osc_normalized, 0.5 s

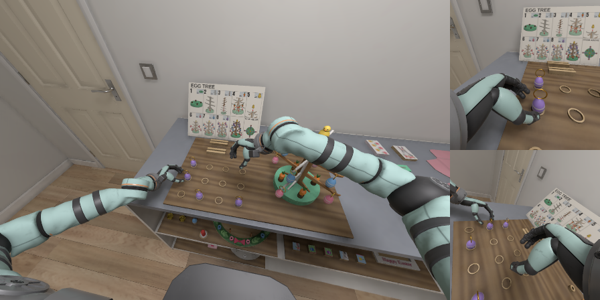R 461 34 187, -18 27 -94, 81 59 2, 40, tips 12 13 104, 20 66 105, 5 66 105. L 462 274 47, 34 -62 -71, -88 -48 0, 40, tips 13 -13 104, 20 -66 106, 5 -65 106. Base. Head 10 41. Camera 113 15 583, 70 13 -70, 17 -99 -1

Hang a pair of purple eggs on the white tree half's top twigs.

[-0.254, 0.520, -0.508, 0.157, 0.123, -0.109, 0.01, 0.000, 0.000, 0.000, 0.000, 0.000, 0.000, 0.000, 0.000, 0.000, 0.000, 0.000, 0.000, -0.007, 0.004, 0.003, 0.02, 0.000, 0.000, 0.000, 0.000, 0.000, 0.000, 0.000, 0.000, 0.000, 0.000, 0.000, 0.000, 0.000, 0.000]
